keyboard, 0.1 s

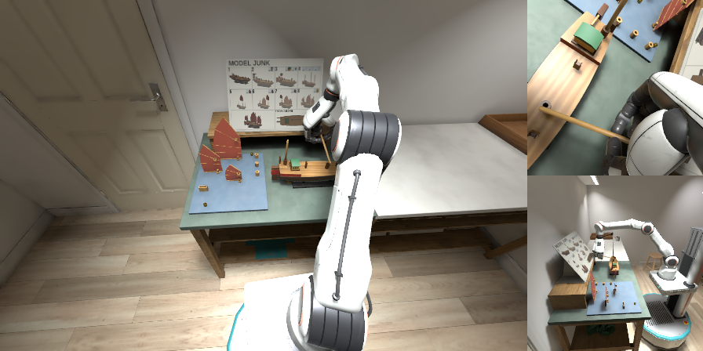R 264 518 693, 44 90 4, -90 43 6, 0, tips 24 52 154, 26 77 156, 9 62 104, -14 57 93, -30 55 84. Base. Head -8 47. Camera 648, 0 73 68, 100 0 0

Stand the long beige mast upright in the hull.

> r1 ring 0 0 -1
